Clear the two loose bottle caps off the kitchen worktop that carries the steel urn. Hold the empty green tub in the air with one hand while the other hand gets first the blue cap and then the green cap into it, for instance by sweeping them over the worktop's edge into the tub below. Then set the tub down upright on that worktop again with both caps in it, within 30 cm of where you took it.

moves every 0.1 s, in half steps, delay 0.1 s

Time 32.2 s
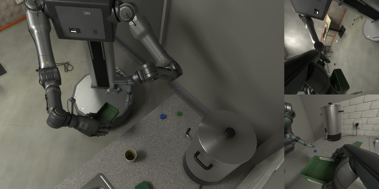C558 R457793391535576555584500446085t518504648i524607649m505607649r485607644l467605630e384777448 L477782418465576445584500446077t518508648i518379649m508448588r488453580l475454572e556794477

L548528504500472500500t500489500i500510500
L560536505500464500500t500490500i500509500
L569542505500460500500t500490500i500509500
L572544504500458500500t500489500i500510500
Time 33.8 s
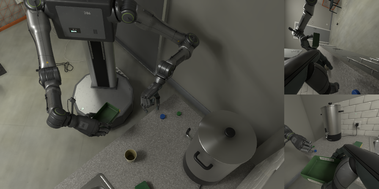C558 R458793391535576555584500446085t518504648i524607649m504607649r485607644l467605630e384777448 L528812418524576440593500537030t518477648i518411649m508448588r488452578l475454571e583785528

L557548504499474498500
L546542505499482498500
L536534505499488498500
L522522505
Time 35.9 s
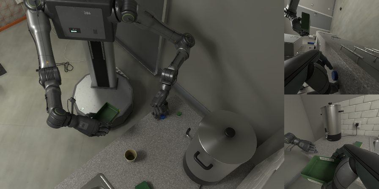C558 R457793391535576555584500446085t518504648i524607649m504607649r485607644l467605630e384777448 L541827416534575444585500552030t517478648i518412649m508448588r488452578l475454571e579793535

L499496503i500501500
Lt502494499i501505499m500500499r500500499l500499499
Lt502492499i501507499m500500496r500500496l501500497
Ll501500497
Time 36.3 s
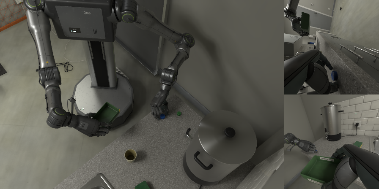C558 R458793391535576555584500446085t518504648i524607649m504607649r485607644l467605630e384777448 L541827416534576444585500552023t517473647i518416648m508448586r488452577l475453570e579793535

Lt501495500i500504500m500500496r500500496l501500497
Lt501496500i500504500m500500496r500500497l501500497
Lt500501501i499499501m500500505r500500504l500500503
Lt500499501i500501501
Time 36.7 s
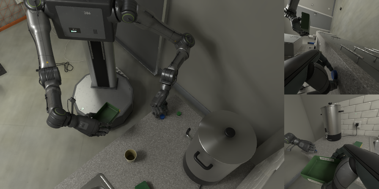C558 R457793391535576555584500446085t518504648i524607649m504607649r485607644l467605630e384777448 L541827417534576444585500552017t518468648i518419649m508449583r489453574l475454567e579793535

Lt500497500i500503500
L501498502i500505500
Lt501495499i500504499m500500499r500499499
Lm500500497r500499497l500499498
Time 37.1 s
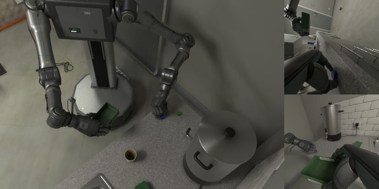C558 R457793391535576555584500446085t518504648i524607649m504607649r485607644l467605630e384777448 L542827417534576444585500552015t518467648i518421649m508448588r489452578l475454571e580793535

L499494503i501504499m500500496r500500497l500500497
L498488501m500500496r500500496l500500497
L496480502m500500496l500499497
Rt499518500i501491500m501495500r499496501 L496468502
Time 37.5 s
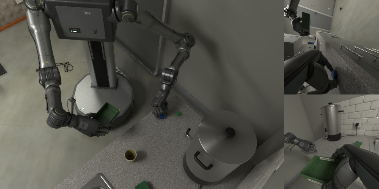C558 R458793391535576555584500446085t518504648i524607649m504607649r485607644l467605630e384777448 L542826416534576444585500552014t518467648i519421649m508448583r489452574l474453567e580792534

L497458504r499499499
L497456504
Rr500497500 L497464504
L499478503
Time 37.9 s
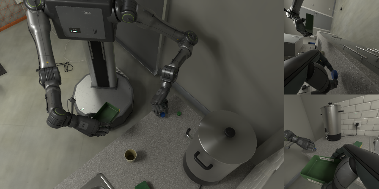C558 R457793391535576555584500446085t517504648i525607649m505607649r485607645l467605630e384777448 L542820417534576444585500552014t518467648i519421649m508448582r488451573l474452566e584785533

hold
hold
hold
L482480500500502500500
L465462496500504500500
